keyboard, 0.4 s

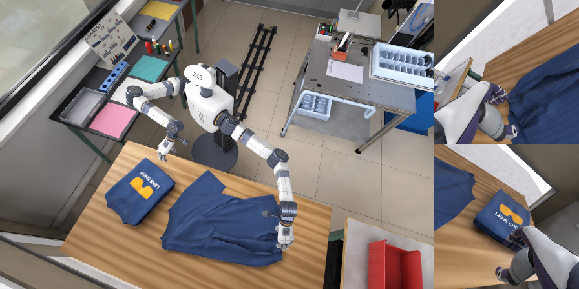R -298 1210 574, 0 100 0, -69 0 -72, 50, tips 15 15 124, 21 79 125, 4 79 125, -12 80 122, -28 82 110. L 305 1230 117, 0 100 0, 0 0 100, 57, tips 15 -11 124, 21 -83 125, 4 -83 125, -12 -84 122, -28 -85 109. Base. Camera 1333, -1 88 48, 100 1 0

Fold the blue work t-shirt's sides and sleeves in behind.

R> x1 L> a48 s18 e3 x1 B 0 0 3.2
